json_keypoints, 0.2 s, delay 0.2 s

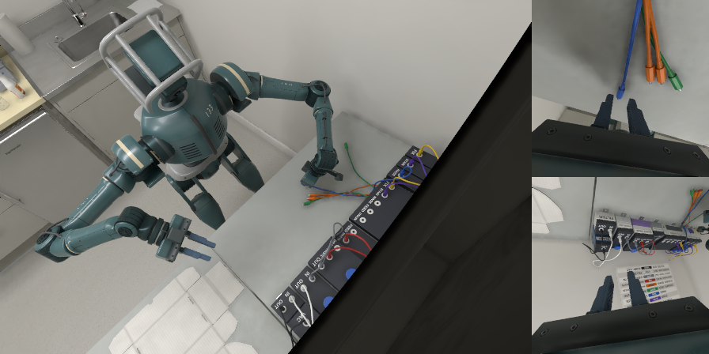R 455 -239 321, 70 41 -58, -50 87 1, 25. L 380 210 42, -41 -9 -91, 22 -98 0, 25. Base. Camera 842 -210 1039, -50 27 -82, 69 70 -19
{"right": {"points": [371.0, -288.1, 390.9, 466.7, -258.5, 321.2, 444.1, -219.3, 321.5]}, "left": {"points": [429.8, 221.1, 150.3, 385.0, 187.6, 41.8, 375.2, 231.8, 41.6]}, "base": [0.0, 0.0, 0.000]}

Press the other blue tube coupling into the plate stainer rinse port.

{"right": {"points": [370.9, -287.8, 391.0, 466.7, -258.3, 321.2, 444.1, -219.0, 321.5]}, "left": {"points": [422.5, 221.5, 123.6, 377.7, 188.2, 15.1, 368.0, 232.4, 14.9]}}
